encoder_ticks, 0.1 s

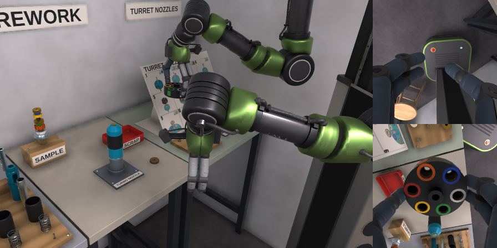R joints 0 -13 132 -34 -95 -131, 379 -284 265, 0 1 -100, -50 87 0, 74, tips 0 -46 145, 12 46 147, -12 45 147. L joints -10 -9 114 41 -102 100, 380 96 184, 0 0 -100, -17 -99 0, 28, tips 0 23 145, 12 -22 146, -12 -22 147. Torso joints 787. Base. Camera 509 617 602, -17 -87 -46, -99 16 6
2050,1896,3554,1664,965,563,74,0,-46,145,12,46,147,-12,45,147,1937,1948,3344,2513,891,3185,28,0,23,145,12,-22,146,-12,-22,147,787,0,0,2048

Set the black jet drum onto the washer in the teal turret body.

2052,1897,3553,1665,966,561,60,0,-31,144,12,32,146,-12,33,146,1935,1950,3343,2513,892,3187,27,0,23,145,12,-22,146,-12,-23,147,787,0,-4,2037
